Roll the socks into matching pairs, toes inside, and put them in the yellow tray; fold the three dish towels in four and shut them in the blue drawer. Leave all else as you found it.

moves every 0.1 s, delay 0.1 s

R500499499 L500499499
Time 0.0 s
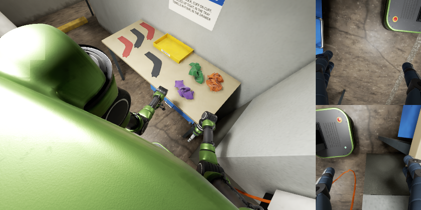C565 R570734292500600500562500579126t500425646i512574647m488574647e556650228 L493741346500600500438500421126t500575645i512426647m488426647e469652288 E538565

E497490
E489465
E480437
E474419
E476423
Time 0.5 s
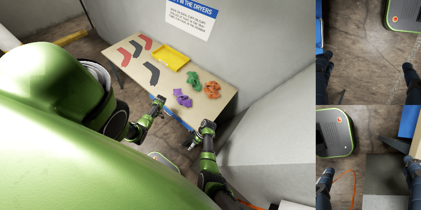C561 R572738299500600500560500580126t500425646i512574647m488574647e559654235 L495745351500600500440500420126t500575645i512426647m488426647e471656293 E536559

E483447
hold
hold
hold
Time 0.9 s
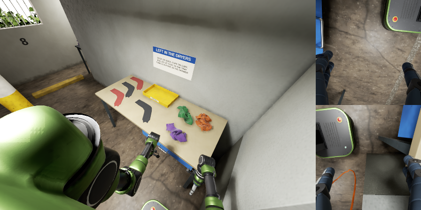C545 R565742297500600500553500585126t500425646i512574647m488574647e558658231 L483749342500600500447500415126t500575645i512426647m488426647e465660281 E532544

hold
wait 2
R498494502502502498500t500505500i500495500m500495500 L498496498503499499500t500495500i500505500m500505500
R496488505504504497500t500512500i500488500m500488500 L497492496507498499500t500488500i500512500m500512500
R495480507507507495500 L495485495511496497500t500488500i500512500m500512500
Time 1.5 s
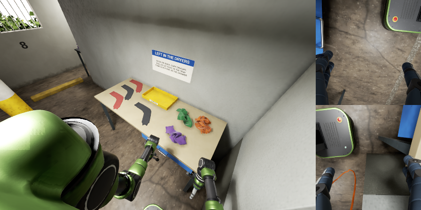C543 R564743297500600500552500585126t500426646i512573647m488573647e558659231 L482749341500600500448500415126t500574646i512427647m488427647e464661281 E531543

R494473508508510493500t500511499i500490499m500490499 L494478495515494497500t500489500i500511500m500511500
R494467507509513492500t500511499i500489499m500489499 L493470497517492496500t500489500i500511500m500511500
R495464506510515491500t500511500i500489500m500489500 L493463499519490495500t500489500i500511500m500511500
R496462503510517492500t500512500i500488500m500488500 L494459502519489494500t500489500i500511500m500511500
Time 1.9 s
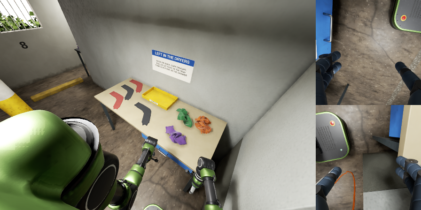C543 R563735300507599507560490580100t500441645i512558647m488558647e556660226 L481744340503599514453513413100t500560646i512442647m488442647e460662270 E531543

R498462500509518492500t500513500i500487500m500487500 L494457504518487494500t500489500i500511500m500511500
R499463496508520493500t500512500i500488500m500488500 L494457505516486494500t500489500i500511500m500511500
R501465493507521494500t500512500i500488500m500488500 L494459505515485494500t500489500i500511500m500511500
R502468490506522494500t500512500i500488500m500488500 L494463505513484494500t500489500i500512500m500512500
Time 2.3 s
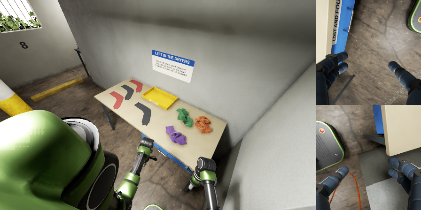C543 R562724301518597515572477566071t500456645i512543646m488543646e554661219 L479731342505594533466533412074t500546646i512455647m488455647e456662258 E531543

R503471487505522495500t500503500i500497500m500497500 L494469504511484494500t500489500i500511500m500511500
R503474485504522495500t500511498i500492499m500492499 L494476503508484494500t500494499i500505499m500505499
R504478483503523496500t500501500i500499500m500499500 L494482502505484494500i500503500m500503500
R504480483503523496500t500510498i500492499m500492499 L495488502503483494500t500493498i500505499m500505499
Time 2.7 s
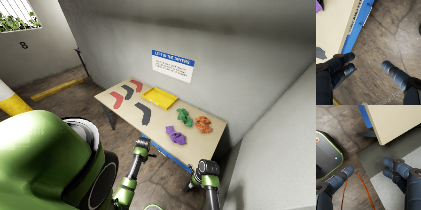C543 R563715298527595515583469546053t500465645i512535646m488535646e553662212 L477720344505589545483545413050t500534646i512467647m488467647e455661251 E531543

R505483483502523497500t500500501i500498501m500498501 L496492503501483494500t500486497i500511498m500511498
R505485484502523498500t500506499i500495499m500495499 L496495504500483494500t500497500i500503500m500503500
R506487486503523498500t500497501i500501500m500501500 L497495505499484494500t500504502i500498501m500498501
R506487489504523499500i500501500m500501500 L499494508499484493500t500507502
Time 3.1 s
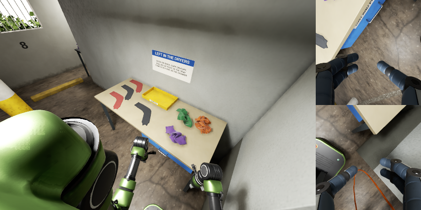C543 R565709293534594510591465523042t500471645i512530646m488530646e553662207 L476717346502588548502548412033t500524643i512474645m488474645e455661250 E531543

R506488491505523499500 L501493510499484492500
R505489493505523500500 L503492512499484492500
R505489494506523500500 L504491514499485491500
R505490495506523501500 L504490516499485491500
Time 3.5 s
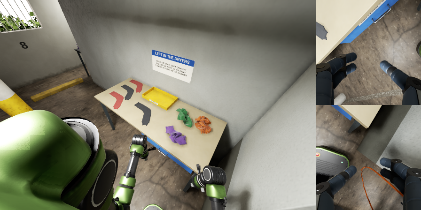C543 R567705290536593505593464498045t500469645i512530646m488530646e552662203 L476716349500588547521546414044t500531645i512470647m488470647e457661253 E531543

R506491496506523502500 L504489517499485490500
R506491498507523502500 L504489517499485490500
R505491499507522502500 L505488518498485490500
R505491500508522503500 L505488518498486490500
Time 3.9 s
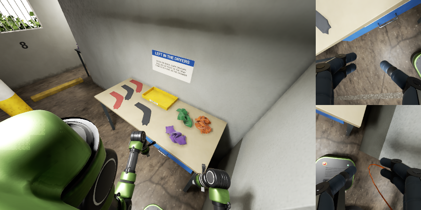C543 R569702289536593502590466473045t500468645i512530646m488530646e552662200 L477713354502589546539542418044t500531645i512470647m488470647e458662257 E531543

R505492500508522503500 L505487519497486490500
R506492501508522504500 L504486520497486489500
R506492501508522504500 L504485521497486489500
R506493502508521505500 L504485521496486489500
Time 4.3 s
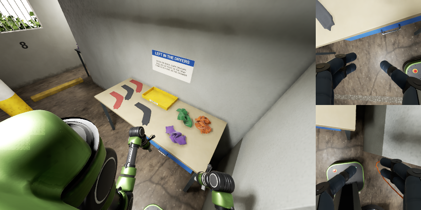C543 R570700289533594501582472450045t500468645i512530646m488530646e551662197 L479709360504590544555534424044t500531645i512470647m488470647e459662263 E531543

R506493502508521505500 L504484522496487489500
R506493503508521505500 L504484522496487489500
R506494503508521505500 L504483522496487488500
R506494504508521506500 L503483522495488488500
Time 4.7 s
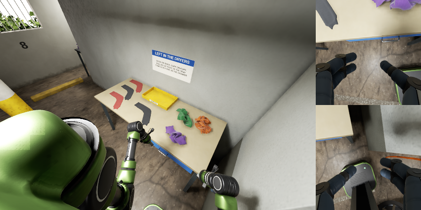C543 R572698290528596502570481431045t500468645i512530646m488530646e550661195 L480704367509591541569524432044t500531645i512470647m488470647e459662271 E531543

R507494504509521506500 L503482522494488488500
R506494504508520506500 L502482522494489489500
R506495503508519506500 L501483521494490490500
R505496503507516505500 L501485517495491491500
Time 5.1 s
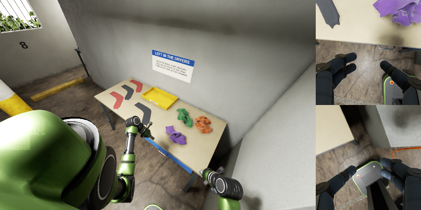C543 R574696292523597505553492416045t500468645i512530646m488530646e549661193 L481699374515592537580511441044t500531645i512470647m488470647e459661279 E531543

R504497502505512504500 L500487514496493493500
R503498501504508503500 L500491508
hold
hold
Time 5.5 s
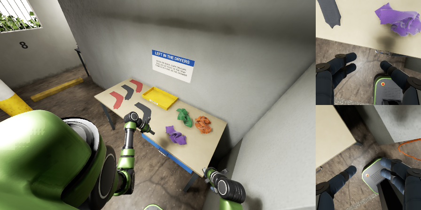C543 R575695293519598507540499408045t500468645i512530646m488530646e548661192 L482695379520592534585501447044t500531645i512470647m488470647e458660284 E531543

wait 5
R500499498 L500499498
hold
hold
hold
hold
B501502500
